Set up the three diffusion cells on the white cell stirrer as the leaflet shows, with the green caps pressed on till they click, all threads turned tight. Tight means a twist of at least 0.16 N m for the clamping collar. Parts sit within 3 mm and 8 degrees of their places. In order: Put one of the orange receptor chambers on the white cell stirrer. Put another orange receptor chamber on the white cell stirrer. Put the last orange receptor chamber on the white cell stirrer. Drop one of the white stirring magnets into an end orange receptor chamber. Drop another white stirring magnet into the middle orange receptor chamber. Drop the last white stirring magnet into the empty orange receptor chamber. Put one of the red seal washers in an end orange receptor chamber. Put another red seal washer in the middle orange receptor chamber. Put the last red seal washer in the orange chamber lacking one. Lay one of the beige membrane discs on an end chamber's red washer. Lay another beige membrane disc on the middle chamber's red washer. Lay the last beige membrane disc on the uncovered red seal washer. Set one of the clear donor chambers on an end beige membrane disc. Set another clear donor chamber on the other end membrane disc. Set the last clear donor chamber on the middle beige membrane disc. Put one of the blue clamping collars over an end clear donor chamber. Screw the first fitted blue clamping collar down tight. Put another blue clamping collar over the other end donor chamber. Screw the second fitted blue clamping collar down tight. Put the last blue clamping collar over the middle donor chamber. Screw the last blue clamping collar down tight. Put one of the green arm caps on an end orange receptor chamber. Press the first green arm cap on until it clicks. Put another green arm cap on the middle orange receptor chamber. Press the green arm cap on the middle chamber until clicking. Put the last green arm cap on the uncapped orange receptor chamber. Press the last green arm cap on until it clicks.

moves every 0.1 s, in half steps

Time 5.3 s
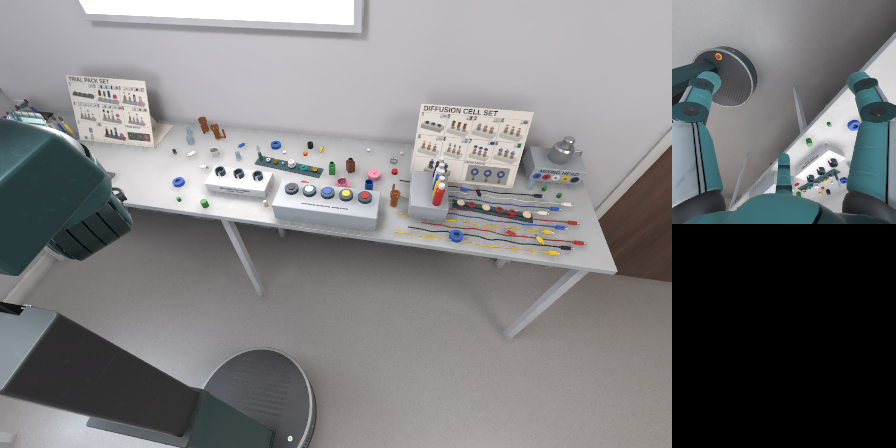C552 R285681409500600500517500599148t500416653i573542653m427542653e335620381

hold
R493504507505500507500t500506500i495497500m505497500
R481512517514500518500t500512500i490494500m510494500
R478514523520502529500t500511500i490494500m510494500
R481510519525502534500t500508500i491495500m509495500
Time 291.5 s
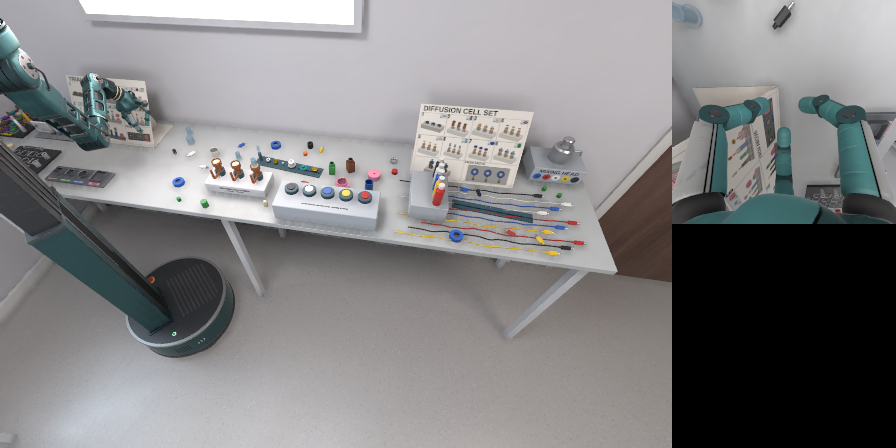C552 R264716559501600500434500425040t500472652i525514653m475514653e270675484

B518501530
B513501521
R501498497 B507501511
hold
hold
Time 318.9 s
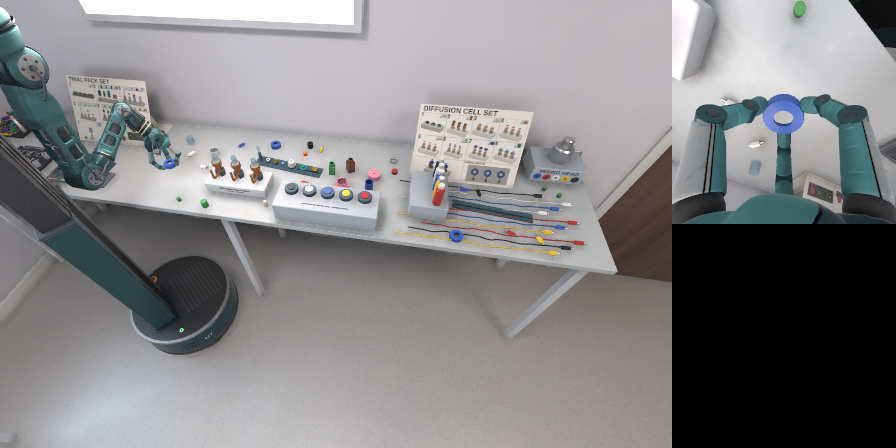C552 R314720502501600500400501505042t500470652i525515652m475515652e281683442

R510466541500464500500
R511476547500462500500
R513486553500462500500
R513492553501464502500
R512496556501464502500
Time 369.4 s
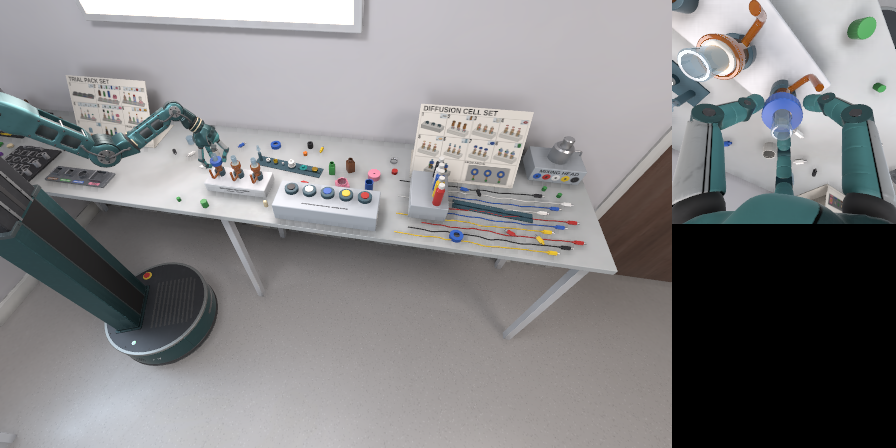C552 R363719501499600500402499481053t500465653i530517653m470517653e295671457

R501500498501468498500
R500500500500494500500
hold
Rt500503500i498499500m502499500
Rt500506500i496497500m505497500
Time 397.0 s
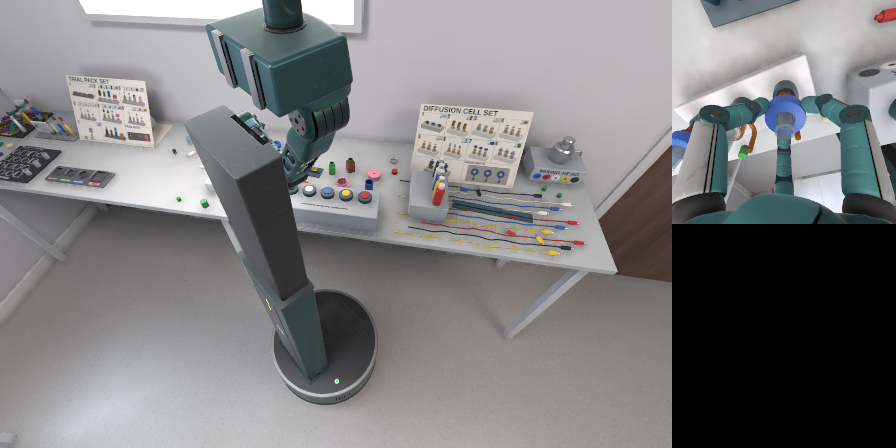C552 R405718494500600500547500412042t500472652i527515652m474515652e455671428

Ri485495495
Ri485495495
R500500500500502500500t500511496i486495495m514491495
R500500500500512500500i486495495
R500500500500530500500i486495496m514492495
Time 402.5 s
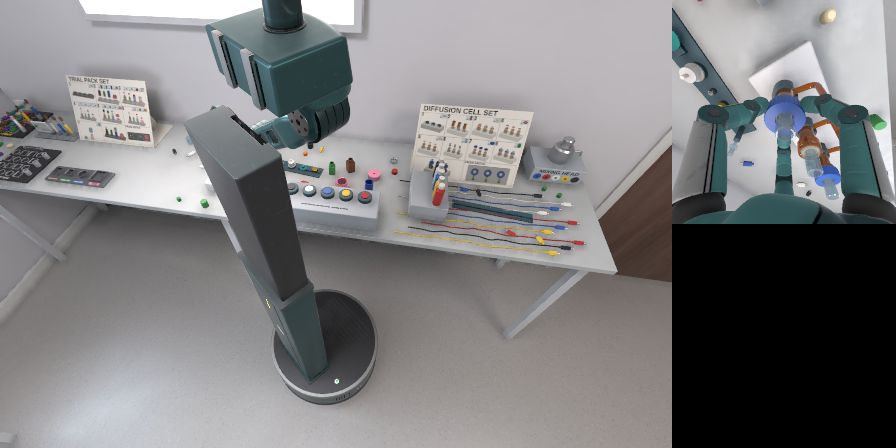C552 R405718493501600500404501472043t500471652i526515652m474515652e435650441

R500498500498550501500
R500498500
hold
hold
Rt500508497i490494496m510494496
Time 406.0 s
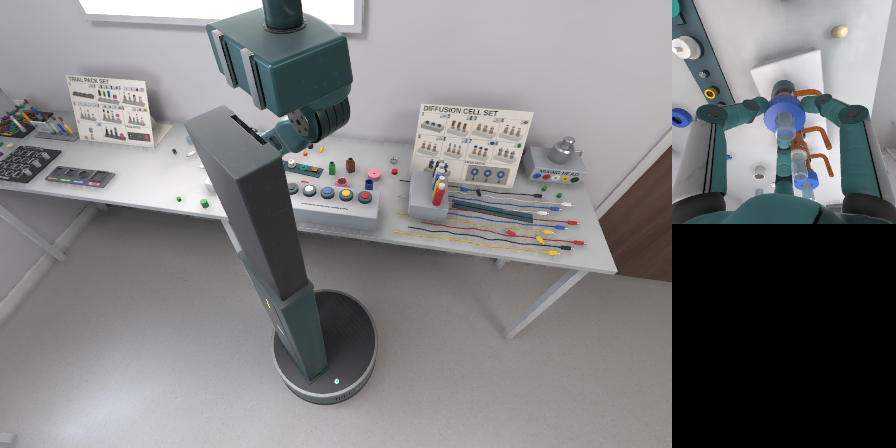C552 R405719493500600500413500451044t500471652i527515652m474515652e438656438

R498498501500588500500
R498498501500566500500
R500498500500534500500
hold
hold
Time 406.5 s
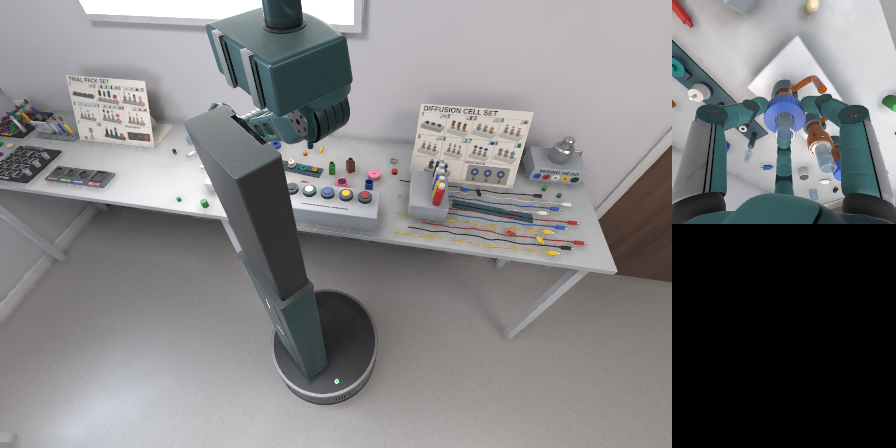C552 R405719493500600500401500487044t500471652i527515652m474515652e432643446

hold
R500500500498498501500t500505499i493496498m507496498
R498500501500496500500t500499500i499500500m501500500
R500500500500496500500i501500500m499500500
R500500500500494500500t500499500i501501500m499501500
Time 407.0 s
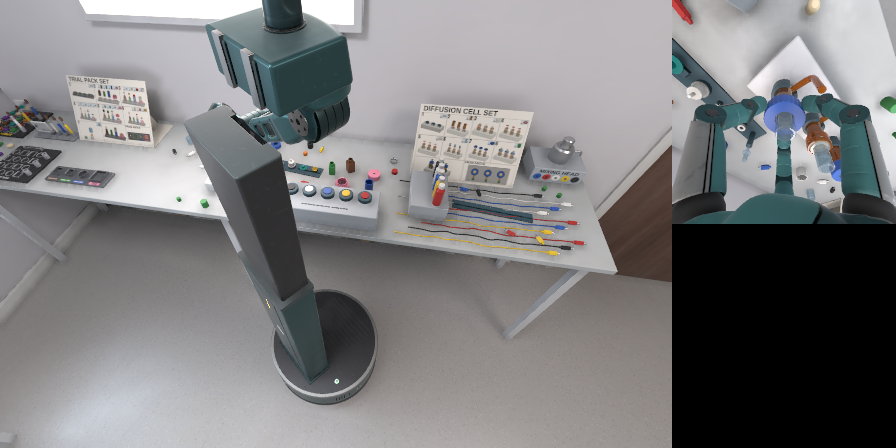C552 R405719493500600500401500485047t500469652i528516653m472516653e432643445

Rt500498500i502501500m498501500
R500498500500490500500t500497500
R500500500500458500500
R500500500500424500500m499501500
R501502497500406500500
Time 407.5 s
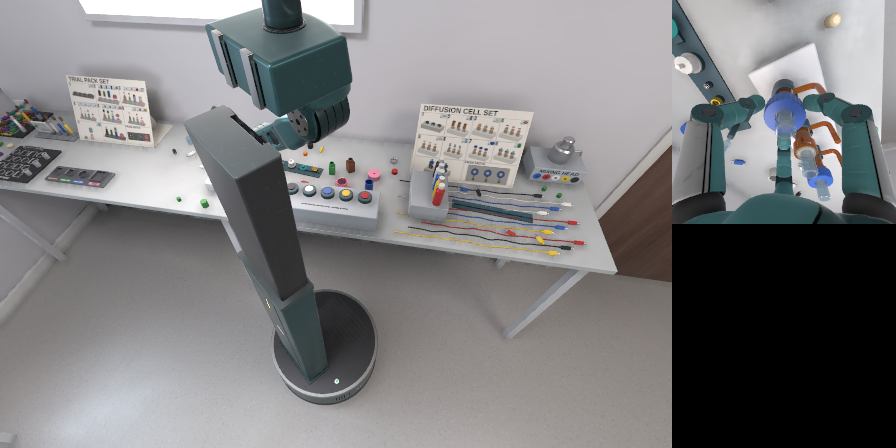C552 R405718494500600500413500450052t500466652i530517653m470517653e436652440

R501500497501402502500
R503500498500398500500
R502500499500398500500m500500499
R500500500500400500500
R500500500501400502500t500499500
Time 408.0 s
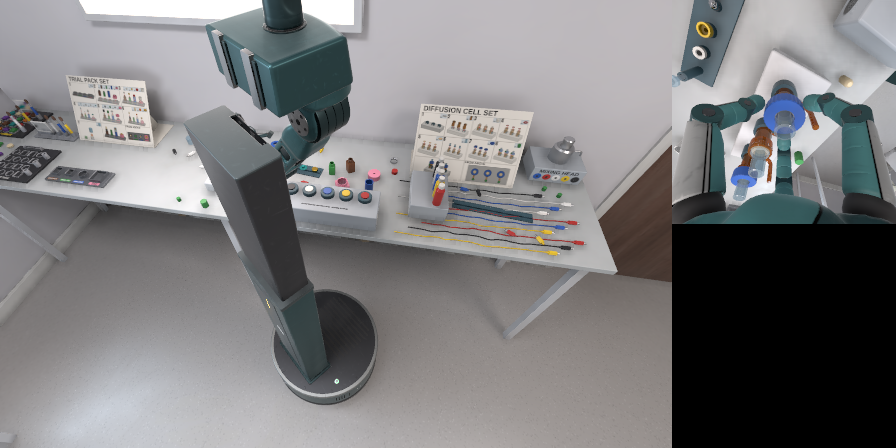C552 R405718493500600499485499401052t500466652i530517653m470517652e447667430

R503500501501398502500
R503500501501404502500
R501498502502436499500
R501500502502472499500
R500500500
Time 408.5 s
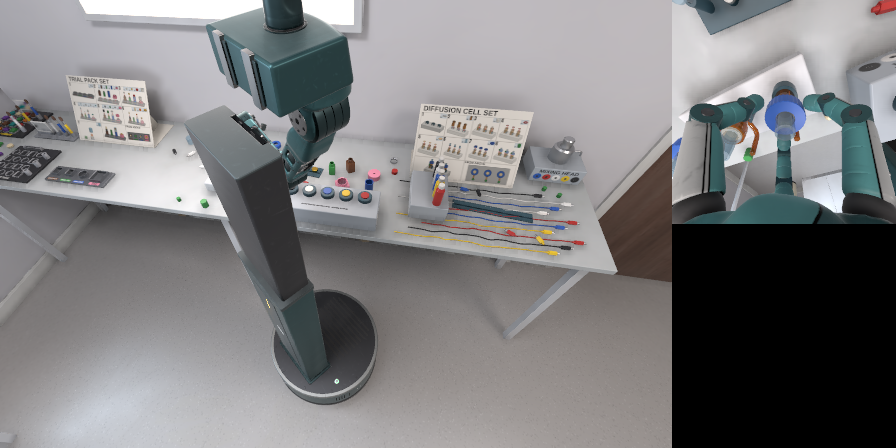C552 R405718494500600500541500409052t500465652i530517653m470517652e454671428

hold
Rt500502500i498499500m501499500
R502500499498504501500t500505500i495497500m504498500
R502500499498510501500
R500500500500540500500t500505500i495497500m504498500
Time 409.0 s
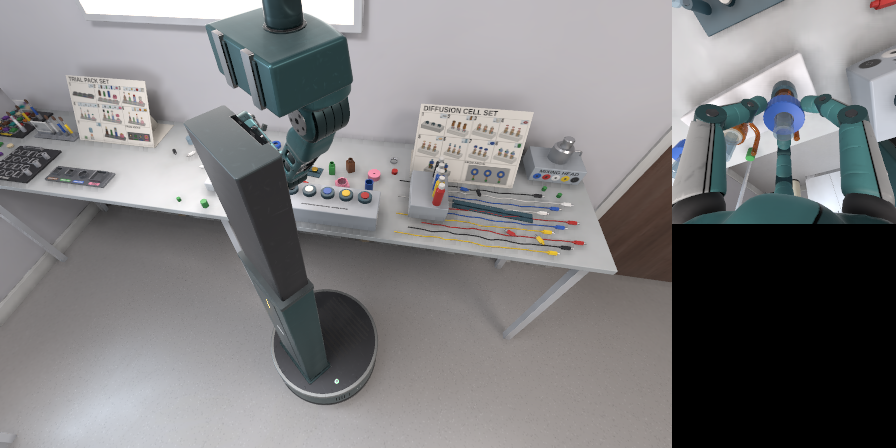C552 R405718493500600500535500406046t500469652i527515653m472516652e454671428

R500500500500576500500t500505500i500500499m499500500
R498500501500598500500t500501500i497498499m502499500
R497502499500602500500t500504498i491495497m507496498
R497500499501604497500t500507497i486492495m513493496
R498500501499604498500t500509497i485491494m513493495
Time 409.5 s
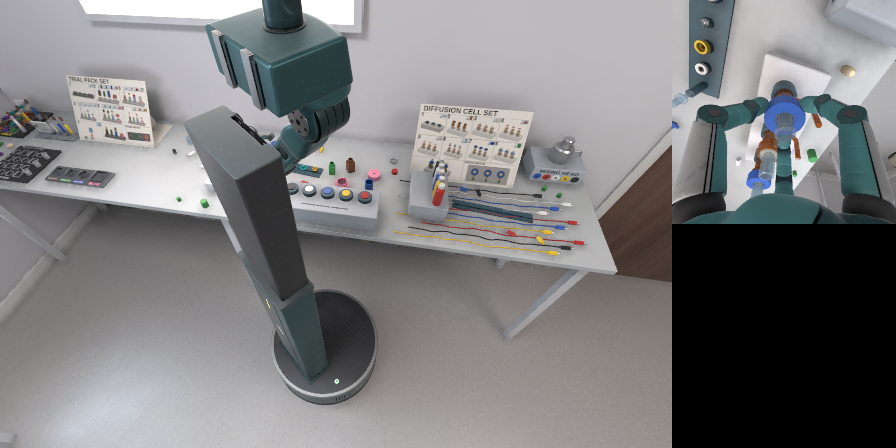C552 R405719493500600500452500412043t500471652i526515653m474515652e445665431

R498500501500604500500m513493495
R498500501500602500500
R498500501499594498500i486492495
R498500501499586498500
R500500500500570500500
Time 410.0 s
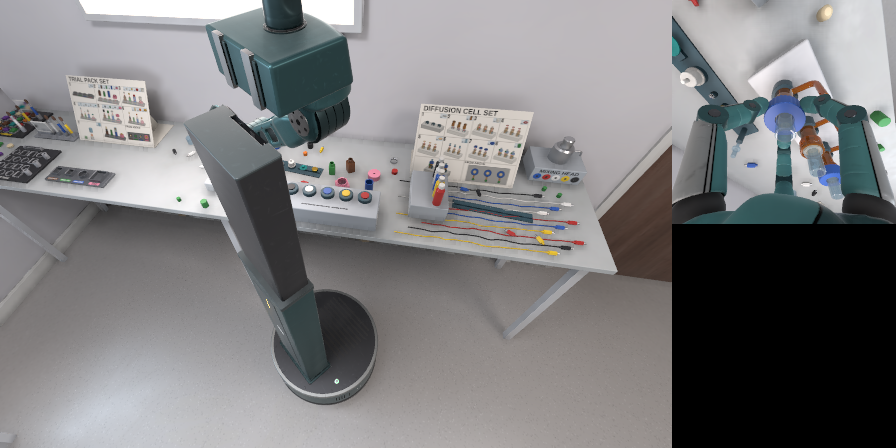C552 R405719493500600500403501476042t500472652i526515653m474515652e434648443

R500498500500540500500
R500498500498514501500
hold
hold
R500500500500498500500t500505498i491496497m508496497
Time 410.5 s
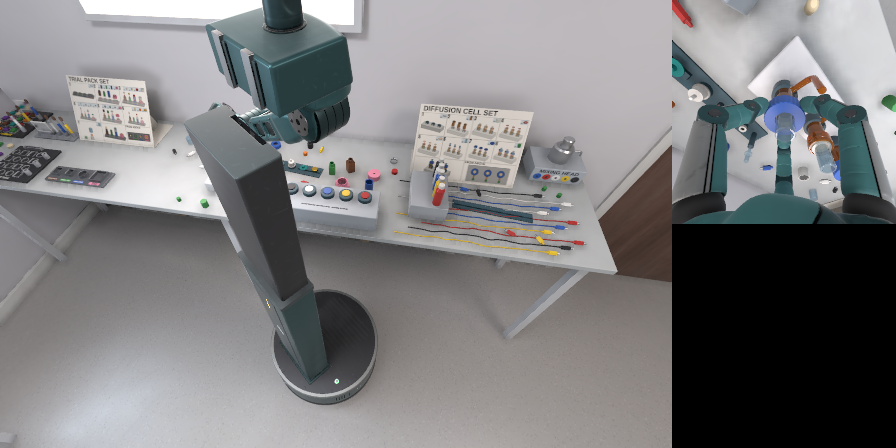C552 R405719493500600500401500487042t500472652i526515653m474515652e432643446

R500500500500496500500t500501500i498499500m501499500
R499500498500494500500t500499500i501500500m499500500
Rt500498500i501501500m499501500
R500500500500496500500t500498500i501501500m499501500
R500500500500490500500t500497500i502501500m498501500
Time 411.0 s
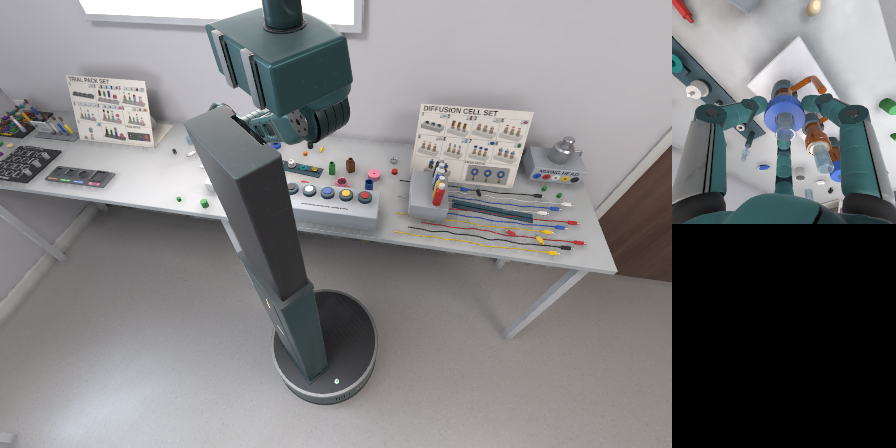C552 R405718494500600500401500483047t500469652i528516653m472516653e432644445

R500500500500460500500t500497500i503501500m497501500
R500500500500428500500m499501500
R502500499500408500500
R501500497501402502500
R501500497500400500500
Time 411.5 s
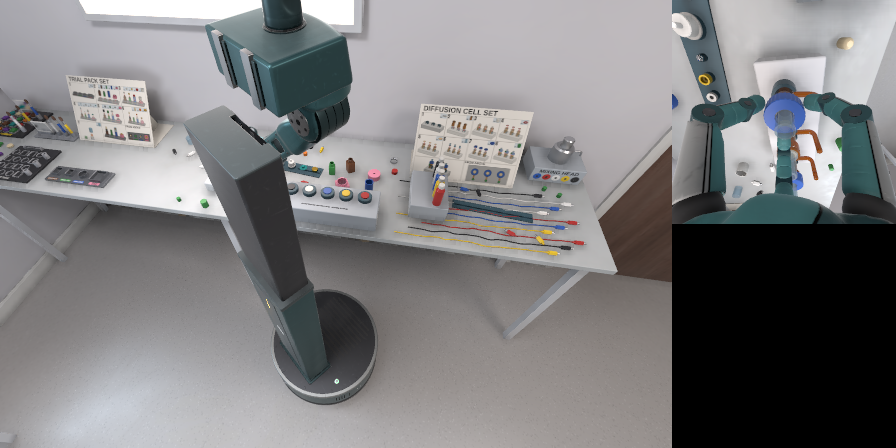C552 R405719493500600500435500424052t500466652i530517653m470517653e440659436

R502500499500400500500t500499500i500500499
R501500502500398500500
R503502501501398502500
R502500499501400502500
R502500499500402500500
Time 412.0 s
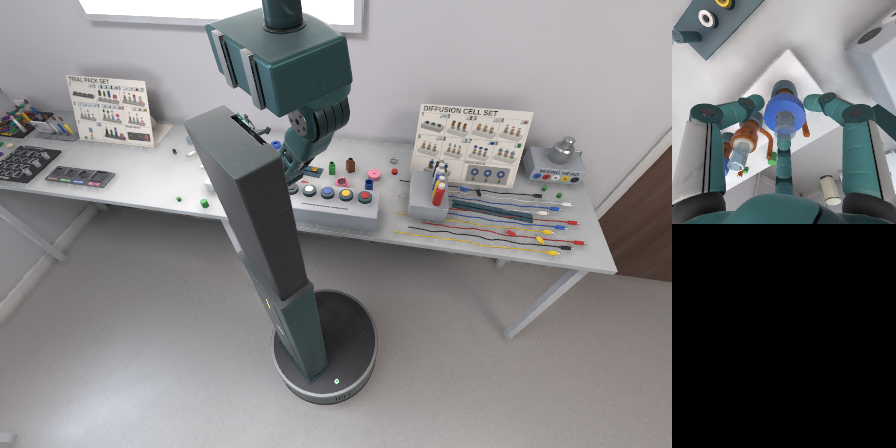C552 R405719493500600500519500402053t500465652i530517652m470517653e452670428

R501498502502432499500
R501500502501470502500
hold
R500500500500500500500
Rt500501500i499499500m502499500
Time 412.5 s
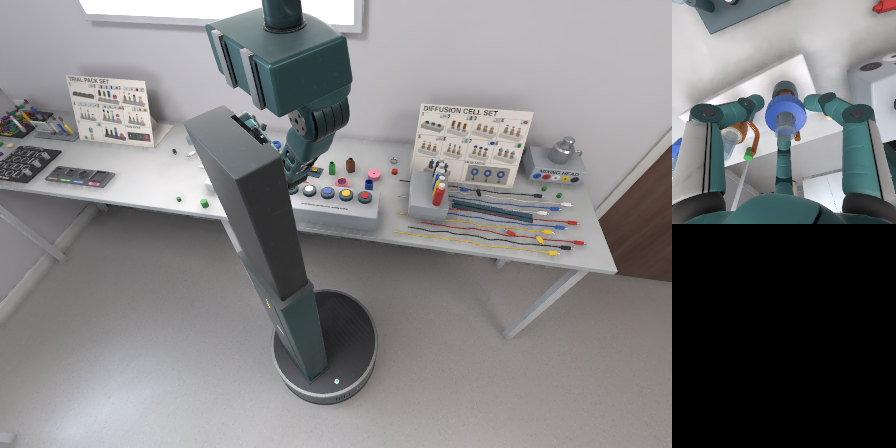C552 R405718494500600500540500409053t500465652i530517652m470517653e455671428

R502500499500502500500t500505500i496498500m505497500
R502500499500506500500
R502502499499536498500t500505500i496498500m505497500
R500502500499574498500t500502500i501500500m501500499
R500500500500598500500t500503499i495497499m506497498
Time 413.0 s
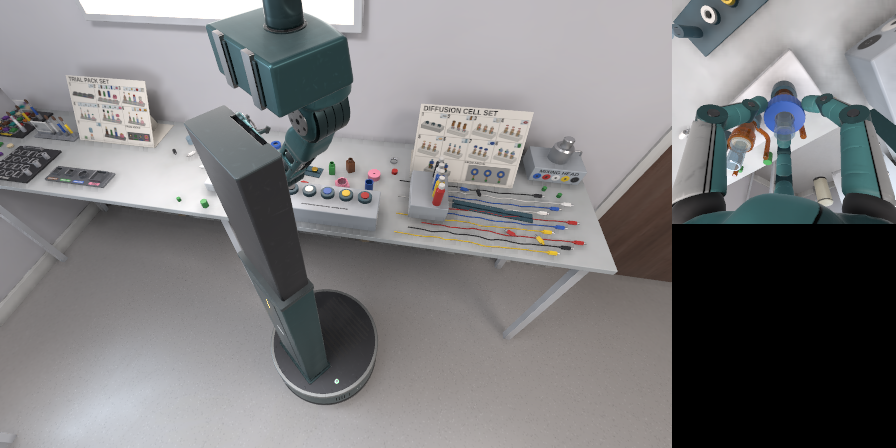C552 R405719493500600500507500400046t500470653i528516653m473516653e452670428

R498500501500604500500t500507498i491495497m511494496
R498500501500604500500t500510497i487492495m514492495
R498498501500604500500
R498498501500602500500m512493495
R498498501500602500500t500509496
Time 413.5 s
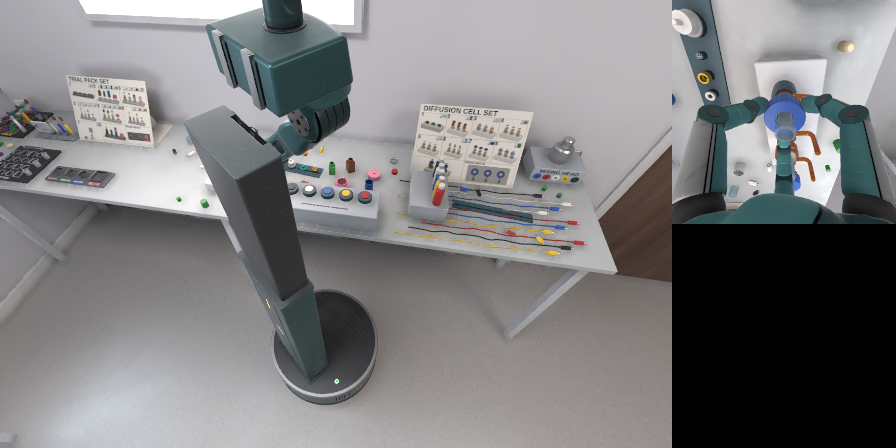C552 R405719493499600500425499434042t500471652i527515652m475514652e441660435

R498498501500596500500
R498498501499588498500
R500498500499572498500
R500498500500542500500
hold
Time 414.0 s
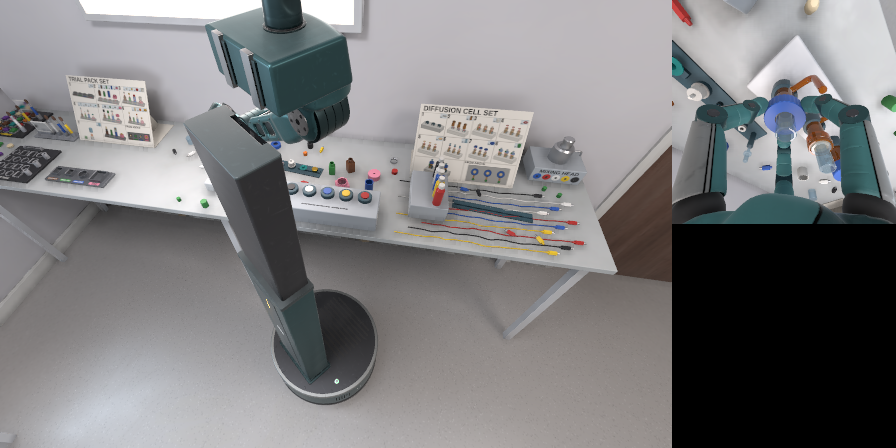C552 R405719494500600500401500487042t500471652i526515652m475515652e432643446

hold
R502500499500498500500t500508498i490494496m511494496
R500500500500496500500t500504499i495497498m505497498
R500500500500494500500t500499500i501500500m499500500
R500500500500494500500
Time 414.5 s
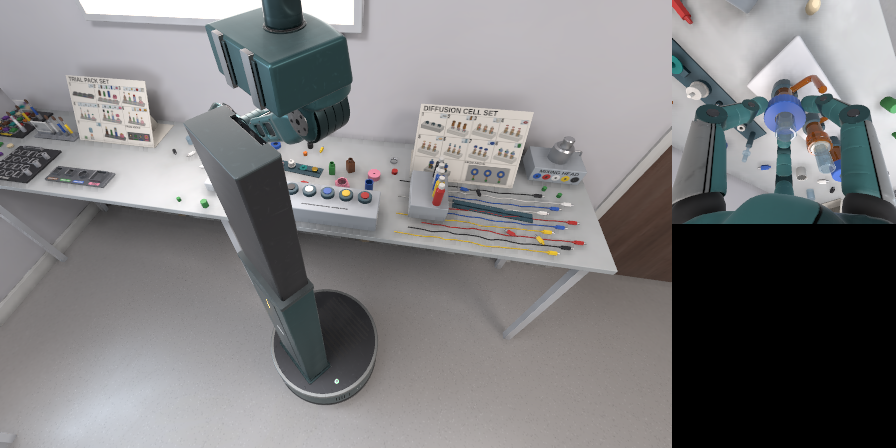C552 R405719494500600500401500484045t500470652i528516652m474515653e432643446

R502500499500496500500t500498500i501501500m499501500
R500498500500490500500t500498500i502501500m498501500
R499498498500460500500t500498500i502501500
R499500498500428500500
R501502497500410500500
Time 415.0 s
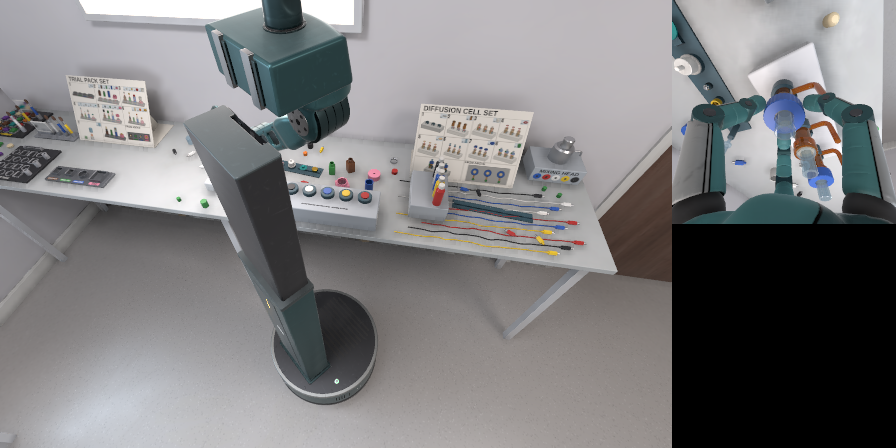C552 R405719494500600499413500451050t500467652i530517652m472516653e436652441

R502500499501402502500m498501500
R502500499500398500500t500499500
R502500499500398500500
R501500502500400500500
R503502501501400502500t500499500
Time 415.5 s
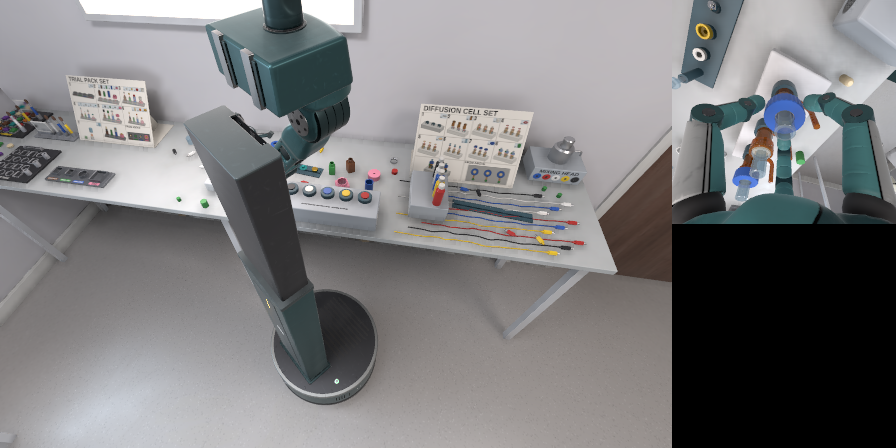C552 R405719494500600499484499401052t500466652i530517652m470517653e447666430

R502500499501400502500
R502500499501402502500
R501498502503430501500
R501500502
R500500500500494500500
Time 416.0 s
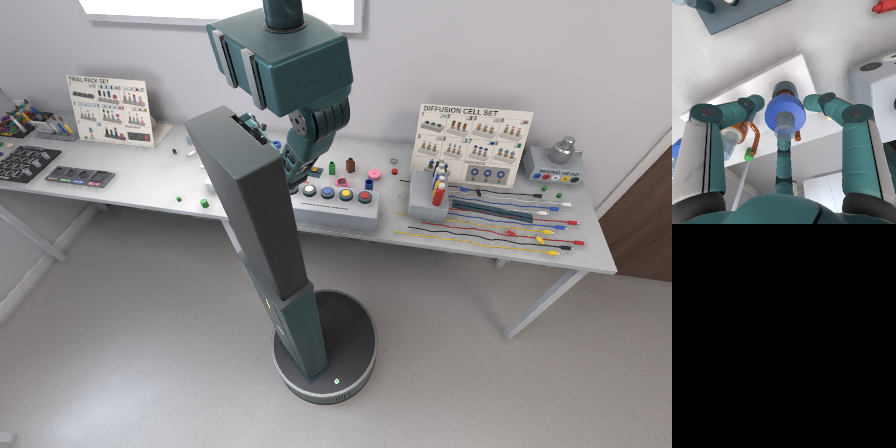C552 R405718494500600501540501408053t500465652i530517652m470517653e455671427

hold
hold
R502500499500502500500t500501500i499499500m502499500
R502500499500510500500t500504500i496498500m505497500
R502502499499544498500
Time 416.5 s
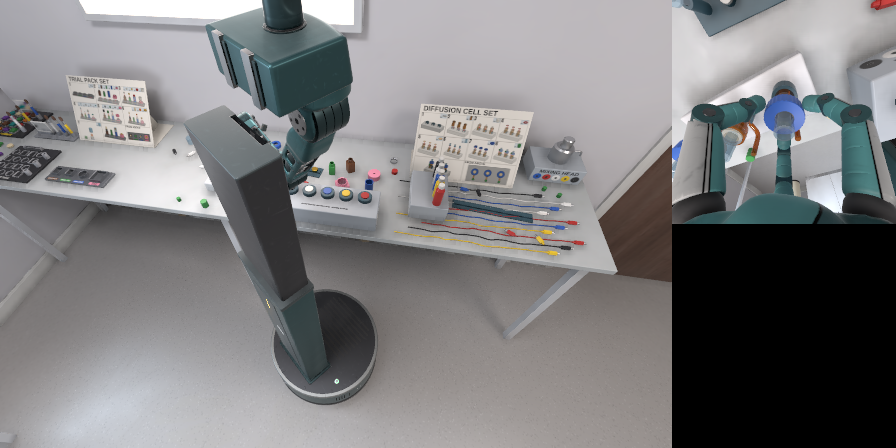C552 R405719493500600500535500406048t500468652i528516652m472516653e454671427

R500500500499580498500t500504500i496498500m505497500
R498500501500600500500t500500501i499500500m501499499
R498500501500602500500t500503499i495497499m506497498
R498500501500602500500t500507497i490494496m510494496
R498500501500604500500t500510496i487493495m513493495
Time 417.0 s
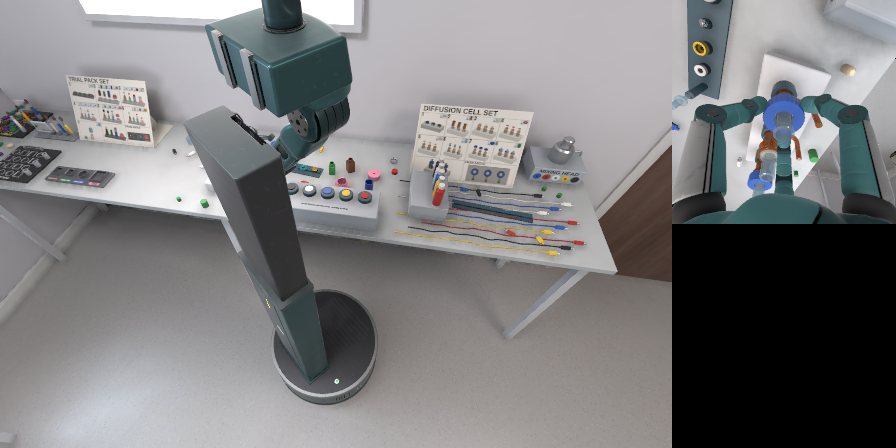C552 R405719493500600499450499413043t500470652i526515652m475515652e445665431

R498498501502604499500
R498498501502602499500
R498498501500594500500
R499498503500586500500
R501498502500566500500
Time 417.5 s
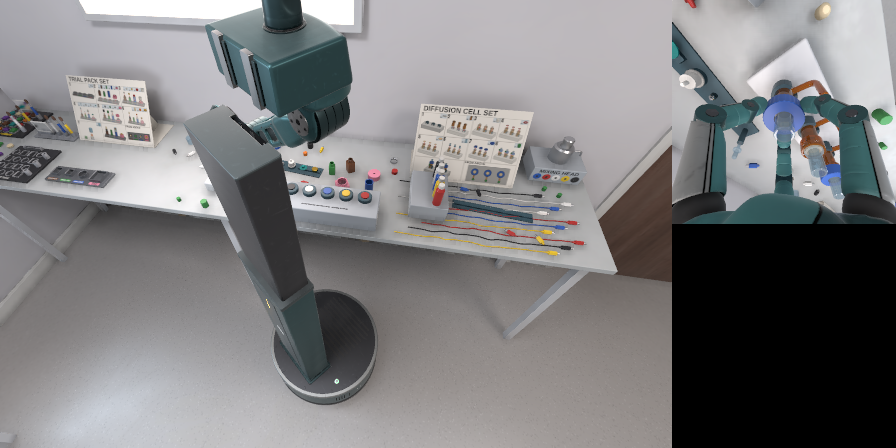C552 R405719494500600500402500479042t500470652i526515652m475514652e434648443

R500498500500534500500
hold
hold
R500498500500500500500
hold
